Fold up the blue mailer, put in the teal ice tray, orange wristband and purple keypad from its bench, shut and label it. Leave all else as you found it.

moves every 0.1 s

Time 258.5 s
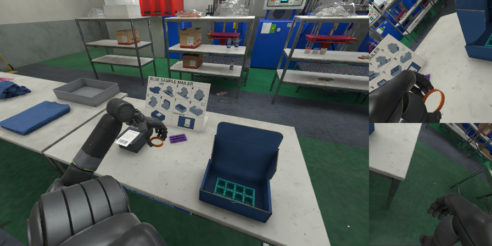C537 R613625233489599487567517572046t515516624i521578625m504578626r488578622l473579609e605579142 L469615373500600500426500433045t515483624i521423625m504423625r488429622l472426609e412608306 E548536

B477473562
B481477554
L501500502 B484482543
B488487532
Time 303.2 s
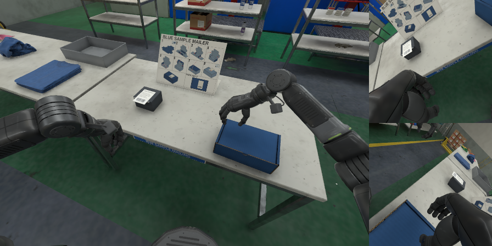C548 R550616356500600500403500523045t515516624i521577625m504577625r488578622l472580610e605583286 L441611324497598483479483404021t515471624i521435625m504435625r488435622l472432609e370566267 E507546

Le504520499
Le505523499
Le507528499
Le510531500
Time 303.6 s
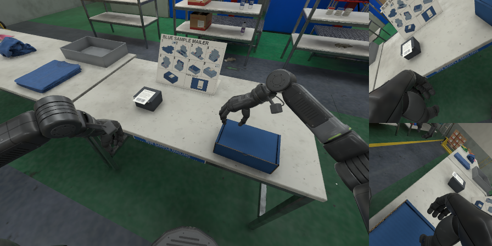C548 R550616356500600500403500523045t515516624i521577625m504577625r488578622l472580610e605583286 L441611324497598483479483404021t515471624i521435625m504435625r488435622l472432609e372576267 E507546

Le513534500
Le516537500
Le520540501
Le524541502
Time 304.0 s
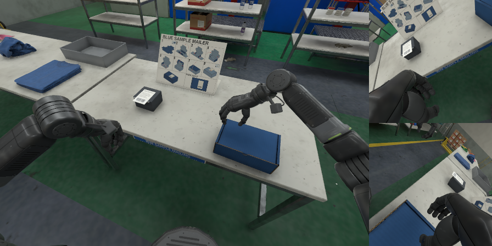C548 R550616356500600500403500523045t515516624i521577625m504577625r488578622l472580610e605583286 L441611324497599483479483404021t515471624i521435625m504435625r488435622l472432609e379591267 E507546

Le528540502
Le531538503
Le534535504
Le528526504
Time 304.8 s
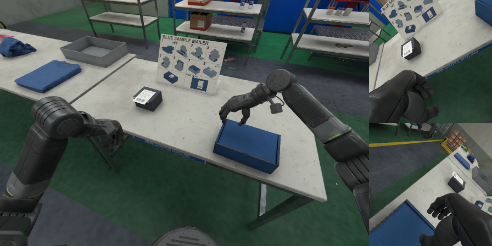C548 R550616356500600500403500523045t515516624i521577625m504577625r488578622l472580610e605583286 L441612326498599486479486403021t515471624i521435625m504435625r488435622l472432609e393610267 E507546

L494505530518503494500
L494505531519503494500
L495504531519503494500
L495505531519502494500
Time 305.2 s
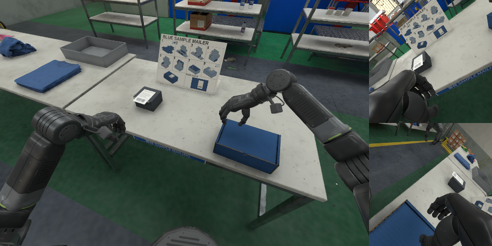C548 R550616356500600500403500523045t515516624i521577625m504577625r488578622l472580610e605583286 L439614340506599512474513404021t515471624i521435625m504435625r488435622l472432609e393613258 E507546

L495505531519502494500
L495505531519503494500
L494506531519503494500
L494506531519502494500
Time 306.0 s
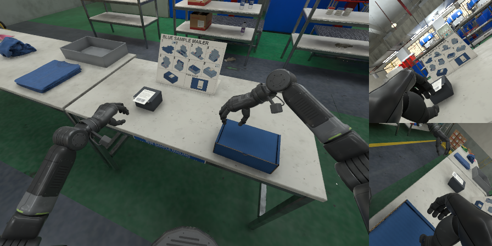C548 R550616356500600500403500523045t515516624i521577625m504577625r488578622l472580610e605583286 L435619368525577558474563427021t515471624i521435625m504435625r488435622l472432609e398619251 E507546

L496505525515502495500e494494510
L497503519512502496500e490490510
L497502516510501497500e496494511
L496503517509500497500
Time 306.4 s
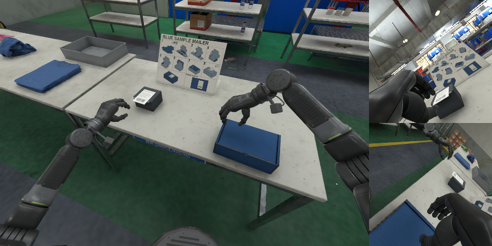C548 R550616356501600500403500523045t515516624i521577625m504577625r488578622l472580610e605583286 L434621378531564571477577441021t515471624i521435625m504435625r488435622l472432609e396616255 E507546

L497506523511501497500
L499508528514502496500
L505516532512502497500
L511524536508501498500
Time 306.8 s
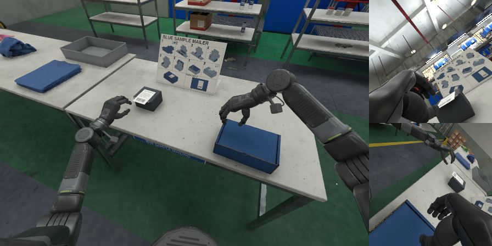C548 R550616356500600500403500523045t515516624i521577625m504577625r488578622l472580610e605583286 L433625390536550579480587454021t515471624i521435625m504435625r488435622l472432609e419626266 E507546

L511521528
L507510512
hold
L499499498
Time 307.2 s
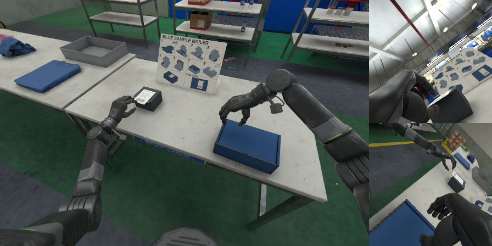C548 R550616356500600500403500523045t515516624i521577625m504577625r488578622l472580610e605583285 L436630398537547580481588457021t515471624i521435625m504435625r488435622l472432609e427625274 E507546

hold
hold
L503500505
L507500514
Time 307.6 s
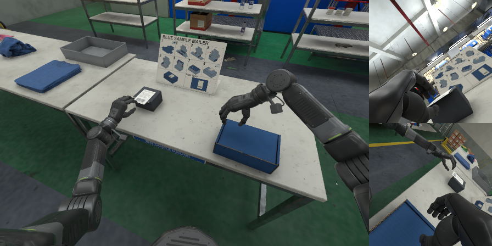C548 R550616356500600500403500523045t515516624i521577625m504577625r488578622l472580610e605583285 L436631399536547580481588457021t515471624i521435625m504435625r488435622l472432609e427624276 E507546

L510500521
L510500523
L508499517
L504498507
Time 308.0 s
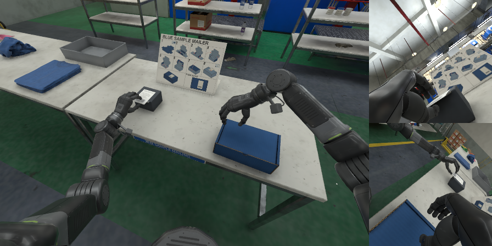C548 R550616356500600500403500523045t515516624i521577625m504577625r488578622l472580610e605583285 L440631407537547580481588457021t515471624i521435625m504435625r488435622l472432609e431620285 E507546

hold
Lt500499500m500501500r500501500l500501500
Lt500495500i500505500m500505500r500505500l500506500
Lt500495500r500505500
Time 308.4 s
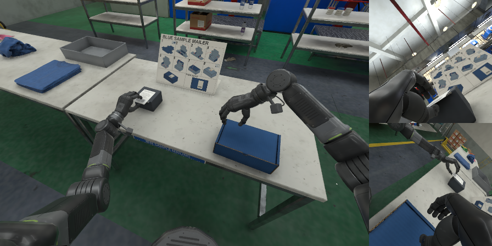C548 R550616356500600500403500523045t515516624i521577625m504577625r488578622l472580610e605583285 L440631408536547580481588457018t515469624i521436625m504436625r488437622l472434609e431620285 E507546

Lt500495500i500505500m500505500r500506500l501506500
Lt500495500i500505500m500505500r500506500l501506500
Lt500495500i500505500m500505500r500506500l500506500
Lt500495500i500506500m500505500r500506500l500506500
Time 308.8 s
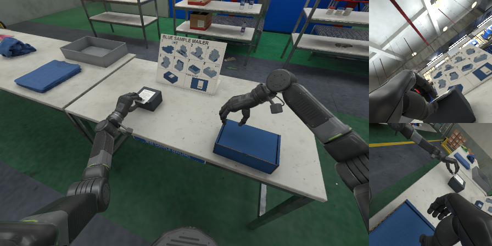C548 R550616356500600500403500523045t515516624i521577625m504577625r488578622l472580610e605583285 L440631408536547580481588457005t515463625i521443626m504443625r488444622l473443609e431620285 E507546

Lt500495500i500506500m500505500r500505500l500505500
Li500504500m500503500
L501497499t500494498i499503499m500501499r500504499l500503500
L501494499t501488495i499505497m500502498r500503499
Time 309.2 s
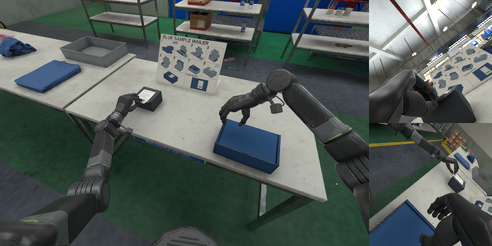C548 R550616356500600500403500523045t515516624i521577625m504577625r488578622l472580610e605583285 L440631408536547580481588457000t515461625i521447626m504447626r487448622l472448610e431620285 E507546

L500493499t501485494i499506497m500503498
L500491499r501504498e495500498
L500489498i500508497m500504499l500502500e494501497
L499486497e494501496
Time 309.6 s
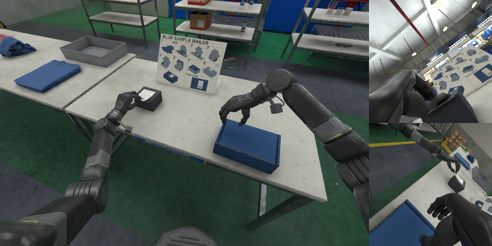C548 R550616356500600500403500523045t515516624i521577625m504577625r488578622l472580610e605583285 L441628408536547580481588457000t515458624i521447625m504447625r487450622l472449610e429620284 E507546

L499484497r500501500e494501496
L499484497m501504498e493500496
L498481494e489501493
L496476490e485501490
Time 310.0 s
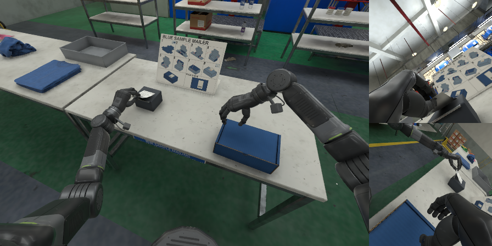C548 R550616356500600500403500523045t515516624i521577625m504577625r488578622l472580610e605583285 L440622407536547580481588457000t515458624i522447625m504447625r487451621l472451610e426620282 E507546

L494472487r500501499e479500487
L494470485e475498486
L495476487
hold
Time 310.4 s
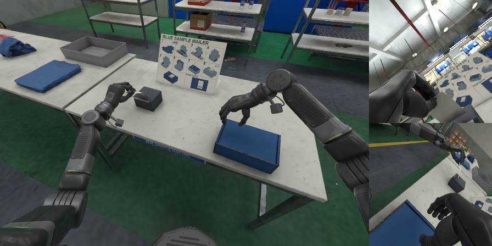C548 R550616356500600500403500523045t515516624i521577625m504577625r488578622l472580610e605583285 L438610401536547580481588457000t515458624i522447625m504447625r487452620l472451610e417620277 E507546

L500497498
hold
hold
hold
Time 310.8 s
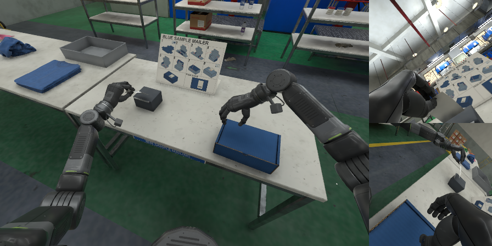C548 R550616356500600500403500523045t515516624i521577625m504577625r488578622l472580610e605583285 L437610401536547580481588457000t515458624i522447625m504447625r487452620l472451610e416620277 E507546

hold
L500498499
hold
hold
L503497497
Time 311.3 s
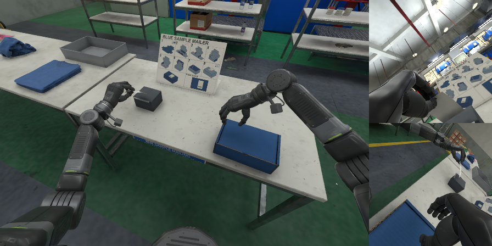C548 R550616356500600500403500523045t515516624i521577625m504577625r488578622l472580610e605583285 L437609401536547580481588457000t515458624i522447625m504447625r487452620l472451610e416620277 E507546

L517486491
L532475485
L534474484
L528480486e475486498
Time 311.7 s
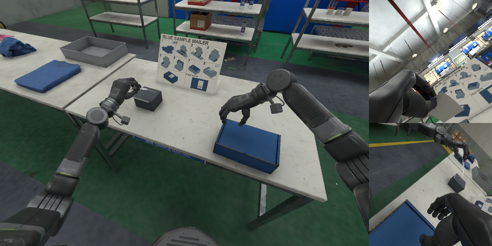C548 R550616356500600500403500523045t515516624i521577625m504577625r488578622l472580610e605583286 L449601396536547581481588457000t515458624i522447625m504447625r487452620l472451610e408617274 E507546

L525482488e499500499
L527482488e528517498
L536487483500500500500t502488496e550528494
L545490479e560528490
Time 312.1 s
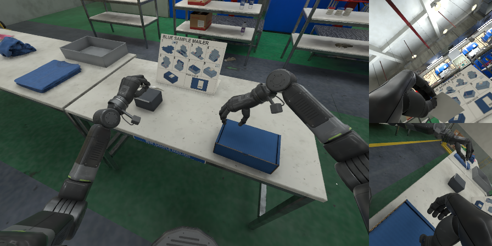C548 R550616356501600500403500523045t515516624i521577625m504577625r488578622l472580610e605583285 L460596391536547580481588457000t515458624i522447625m504447625r487452620l472451610e417622273 E507546

L551494476e557523488
L551497476e545515487
L552499475e542512486
L552499476
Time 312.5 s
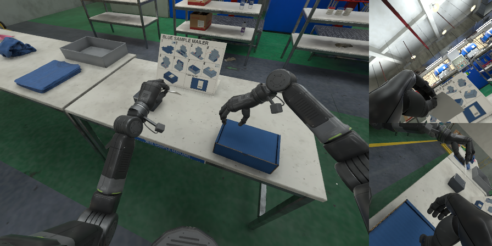C548 R550616356500600500403500523045t515516624i521577625m504577625r488578622l472580610e605583286 L484594380536547581481588457000t516458624i522447625m504447625r487452620l472451610e438630267 E507546

L552499476
L552499476e543503482
L552499476500501501500e533501483
L548499477e525500486
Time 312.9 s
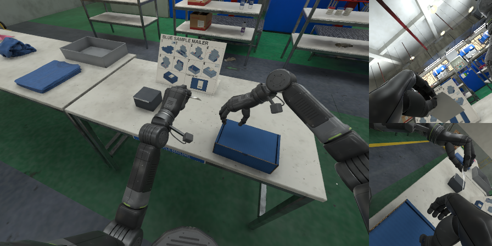C548 R549616356500600500403500523045t515516624i521577625m504577625r488578622l472580610e604583286 L506595370536547580480588457000t516458624i522447625m504447625r487452620l472451610e457632260 E507546

L529499485e505500496
L511499494e484501507
Le472500514
Le471499515
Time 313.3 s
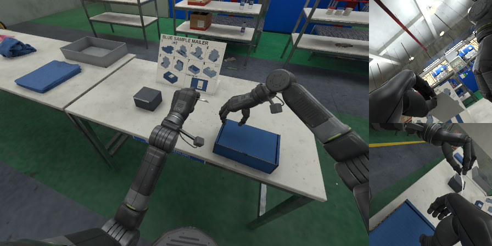C548 R549616356500600500403500523045t515516624i521577625m504577625r488578622l472580610e604583286 L511595368536547580479588457000t516458624i522447625m504447625r487452620l472451610e454632261 E507546

Le471497516
Le471496517
Le470494518
Le470491519
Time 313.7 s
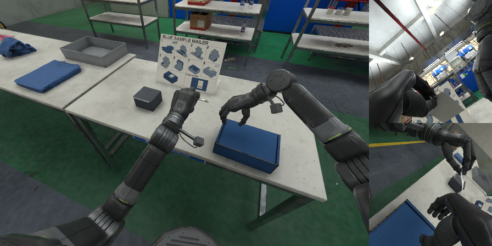C548 R549616356500600500403500523045t515516624i521577625m504577625r488578622l472580610e604583286 L511595368536547580479588458000t516458624i522447625m504447625r487452620l472451610e442630268 E507546

Le470488521
Le469486522
Le469483524
R506498497500501500500t500499500i500501500m500501500r500501500l500501500 L505499496e478484523
